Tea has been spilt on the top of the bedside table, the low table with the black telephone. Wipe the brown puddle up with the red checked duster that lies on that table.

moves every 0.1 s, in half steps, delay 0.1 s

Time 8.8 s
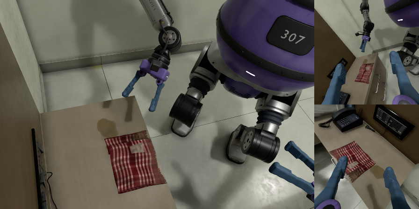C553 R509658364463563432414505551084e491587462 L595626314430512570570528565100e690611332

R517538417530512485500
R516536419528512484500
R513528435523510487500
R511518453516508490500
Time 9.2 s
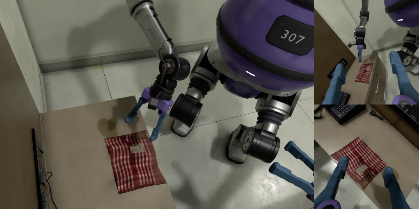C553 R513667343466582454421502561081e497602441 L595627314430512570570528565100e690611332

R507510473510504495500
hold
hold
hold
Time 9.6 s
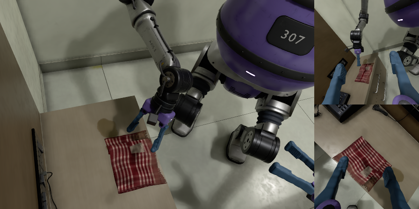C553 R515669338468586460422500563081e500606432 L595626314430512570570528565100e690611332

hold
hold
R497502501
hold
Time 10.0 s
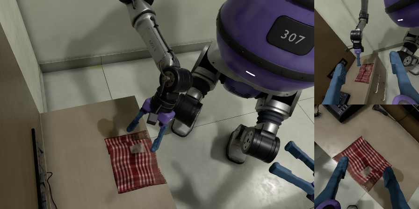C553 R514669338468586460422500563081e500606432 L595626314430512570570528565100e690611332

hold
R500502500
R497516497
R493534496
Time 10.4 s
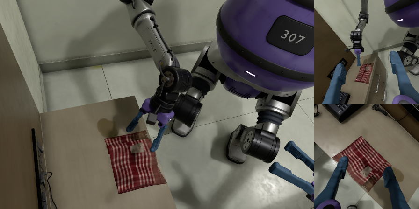C553 R514670338468586460422500563081e500606432 L595626314430512570570528565100e690611332

R490552492500502500500
R489566490
R489570490
R489568490
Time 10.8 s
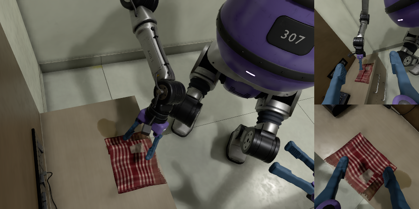C553 R512681337467586461423500564081e503609430 L595626314430512570570528565100e690611332

R490556492
R493544496
R497534497
R498528499
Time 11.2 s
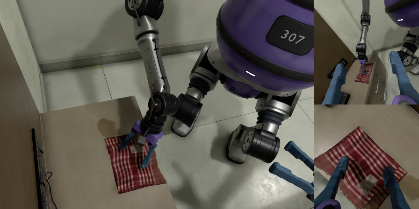C553 R510695335467586461423500564081e507612426 L595626314430512570570528565100e690611332

R500524500
R502520501
R502512501
hold
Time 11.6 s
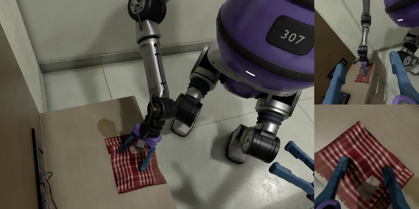C553 R510699335467586460423500564081e510613425 L595626314430512570570528565100e690611332

R499504502500500500497
R499504502498500499496
R500504500499500497509
hold
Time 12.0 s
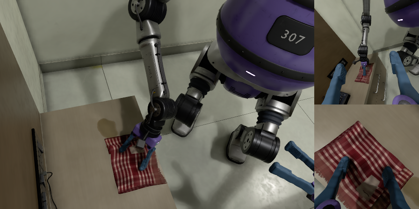C553 R509699335466585460423499564077e510613425 L595626314430512570570528565100e690611332

hold
R502504501
hold
hold
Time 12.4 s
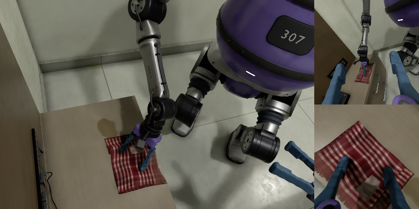C553 R510699335467586460423500564080e510613425 L595626314430512570570528565100e690611332

R499508504500500500490
R496512505500500500490
R496512505499500497490
R500512506499500496490
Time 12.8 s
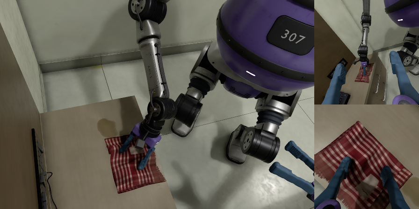C553 R509699335466585461423499564070e510613425 L595626314430512570570528565100e690611332

R498512508499500497490
R497514510499500497490
R488514523499504496490
R476514541499506496490
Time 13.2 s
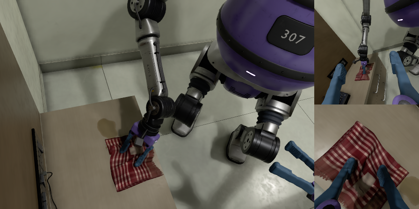C553 R507699337465585461423498564051e509613426 L595626314430512570570528565100e690611332

R461514563499510496490
R450514576501514496490
R444514581501514498490
R442514582501514498490
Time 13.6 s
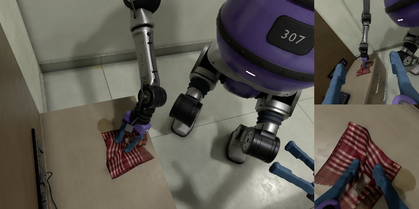C553 R500699347464585462427500569031e505610434 L595626314430512570570528565100e690611332

R444514583501514498490
R443514578503514499490
R446512569503512499492
R449510555502510501500
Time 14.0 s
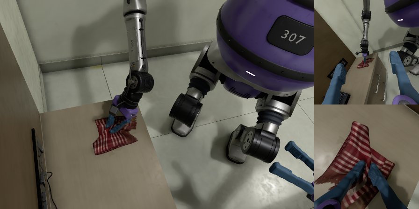C553 R487700364461585466435500576006e500605445 L595626314430512570570528565100e690611332

R445510526502508501495
R447510493
R469510465500500500500
R498510447500494500500
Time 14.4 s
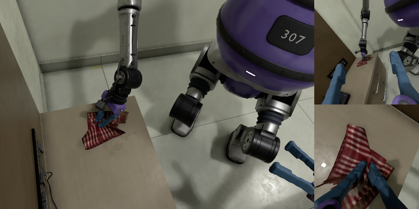C553 R477700366459586468438500579003e497602446 L595626314430512570570528565100e690611332

R525510443500490500500
R546510448499490497500
R563510468499492497500
R569510489499492497500
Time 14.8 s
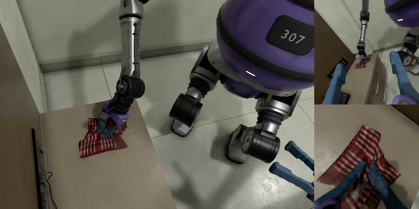C553 R482700356461585466434499575003e499605439 L595626314430512570570528565100e690611332

R564510517
R553510543
R531510561501504498500
R509510568503506499500
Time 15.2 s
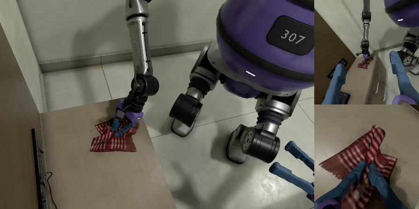C553 R494700360462585464432500573003e501606443 L595626314430512570570528565100e690611331

R486510569503508499500
R470510566503512499500
R457510560503512499500
R449510553502512501500
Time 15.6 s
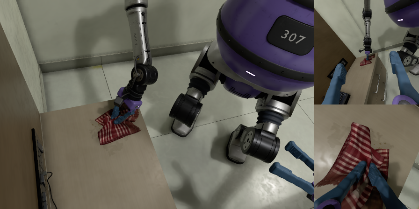C553 R490700373460585467437501578003e499603451 L595626314430512570570528565100e690611332

R440510537502510501500
R432510520502508501500
R429510500
R435510481500502500500
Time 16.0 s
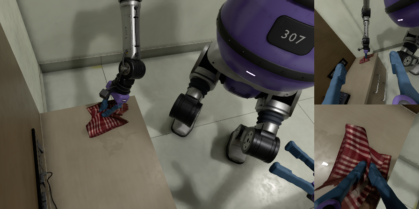C553 R478700378458586470442500582003e496598454 L595626314430512570570528565100e690611332

R448510460500500500500
R465510445500496500500
R488508435500494500500
R507508433498492499500
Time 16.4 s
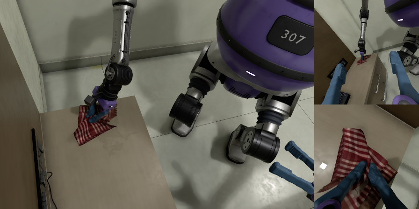C553 R468700369458586470441499581003e494599447 L595626314430512570570528565100e690611332

R529510438498490499500
R546510443499490497500
R561510442499490497500
R572510441499488497500
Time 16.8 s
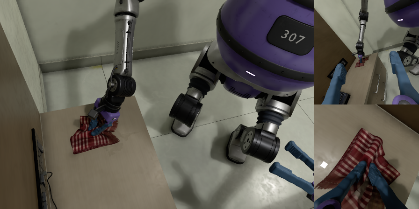C553 R474700357459586468436499577003e496603438 L595626314430512570570528565100e690611331

R578510441499488497500
R578510441499488497500e533530469
R580510442499488497500
R580510442499488497500
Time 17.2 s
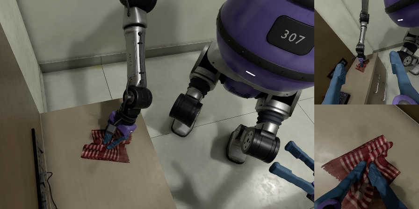C553 R490700345462585464430499571003e502608431 L595626314430512570570528565100e690611331

R580508442499488497500
R576508447499488496500
R560508457499490497500
R543510470499492497500
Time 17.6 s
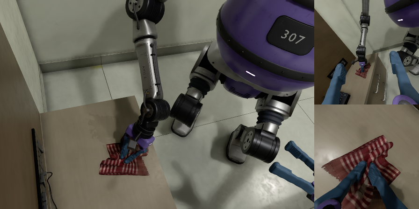C553 R505700333466586461424499565003e508612423 L595626314430512570570528565100e690611331

R526508483
hold
hold
hold
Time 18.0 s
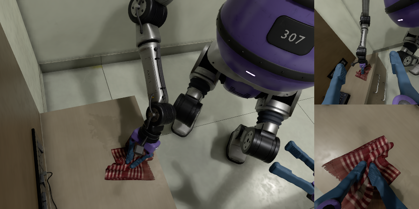C553 R509700330467585460423499563003e510613420 L595626314430512570570528565100e690611332

hold
hold
R506504500501500498540
R506498500501500498540
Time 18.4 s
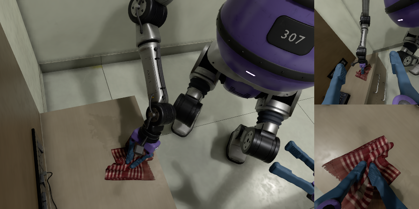C553 R509700330467585460423499563003e510613420 L595626314430512570570528565100e690611332

R504496499499500497540
R502492501498500499540
R502478507500500500533
R505460512
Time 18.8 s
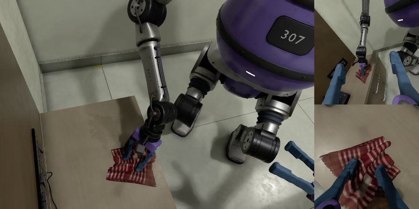C553 R510698331467586460423500563048e510613421 L595626314430512570570528565100e690612332

R510442522
R515430537
R523426552
R529428560
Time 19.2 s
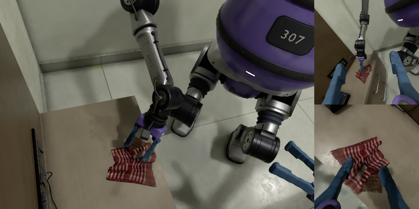C553 R512686336468586460422500563060e504609428 L595626314430512570570528565100e690611331

R530432562
R526438557
R519454544
R513470530
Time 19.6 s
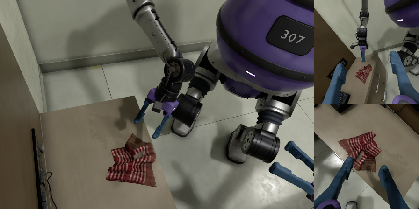C553 R518669350468586460422500563060e497603439 L595626314430512570570528565100e690611331

R506486515
hold
hold
hold
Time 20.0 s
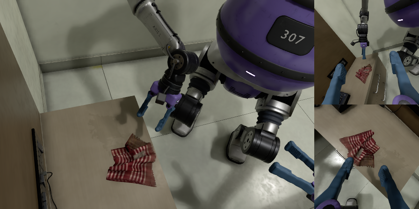C553 R519667353468586460422500563060e496602442 L595626314430512570570528565100e690611331

hold
hold
R501500498
hold
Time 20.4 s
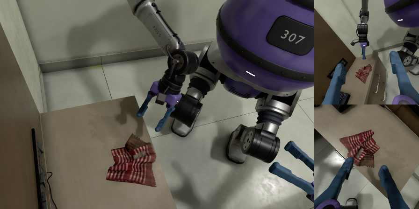C553 R519667353468586460422500563060e496602442 L595626314430512570570528565100e690611331

hold
hold
hold
hold
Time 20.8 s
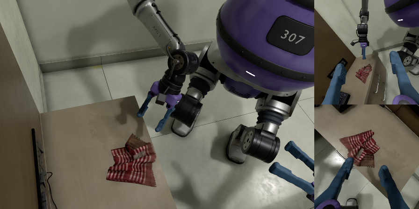C553 R520667353468586460422500563060e496602441 L595626314430512570570528565100e690611332

hold
hold
hold
hold
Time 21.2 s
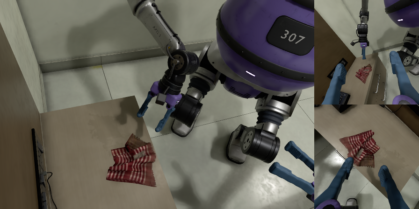C553 R520667353468586460422500563060e496602441 L595626314430512570570528565100e690611332

hold
hold
hold
hold
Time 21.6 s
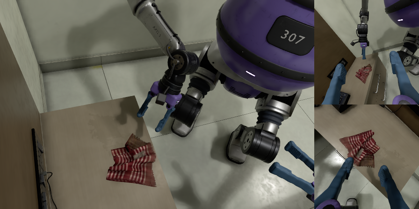C553 R520667353468586460422500563060e496602441 L595626314430512570570528565100e690611332

hold
hold
hold
hold
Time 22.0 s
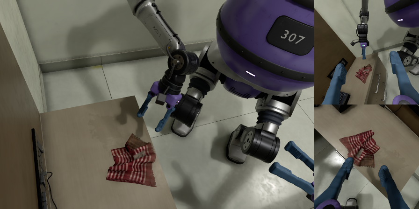C553 R520667353468586460422500563060e496602441 L595626314430512570570528565100e690611332

done
